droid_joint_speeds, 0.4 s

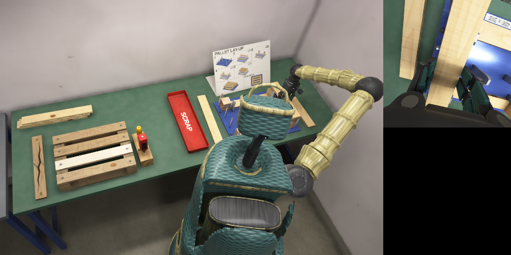R joints 123 37 31 92 -60 -55 7, 805 -337 130, -1 -1 -100, -42 91 0, 54. Torso joints 723. Base. Camera -556 226 1568, 59 0 -81, 10 -99 7

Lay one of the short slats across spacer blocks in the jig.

[-0.09, 0.00, 0.01, -0.02, -0.05, 0.06, 0.03, 0.62, 0.000, 0.000, 0.000, 0.000]
